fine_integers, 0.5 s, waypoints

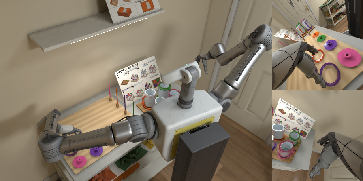R 489 -463 387, 0 0 -100, 100 0 0, 104, tips 9 -10 133, 25 112 135, 7 113 135, -11 113 131. L 470 518 105, 0 -2 -100, -9 100 -2, 104, tips 9 10 133, 26 -113 135, 7 -112 135, -11 -44 71. Base. Camera -547 536 1320, 69 -33 -64, -42 -91 1
48893,-46304,38700,-22197,-22202,5,10370,877,-988,13310,2490,11224,13492,653,11269,13534,-1138,11308,13134,47034,51833,10501,1380,-31328,254,10370,872,1025,13298,2583,-11251,13459,669,-11248,13535,-1065,-4356,7097,0,0,0

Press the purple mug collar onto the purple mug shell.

48896,-46316,38694,-22194,-22196,8,10370,878,-985,13311,2491,11221,13493,655,11266,13535,-1140,11305,13136,46584,54304,9592,1378,-31314,99,10370,920,1002,13349,2580,-11255,13457,673,-11265,13533,-1067,-4355,7106,1,1,-2
